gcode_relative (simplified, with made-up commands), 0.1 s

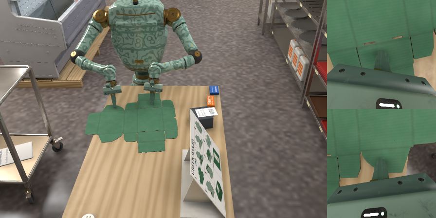R 520 -124 18, 45 12 -89, 25 -97 0, 0. L 492 109 18, 42 -12 -90, -30 -95 -1, 0. Base. Camera 2179 317 1176, -81 -7 -58, -5 100 -4

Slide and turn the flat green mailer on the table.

T1 G91 G1 X-7.3 Y-3.2 Z-0.1 A0.0 B0.2 C0.1 S0.0
T2 G91 G1 X-13.0 Y-4.8 Z-0.1 A0.2 B0.2 C-1.0 S0.0
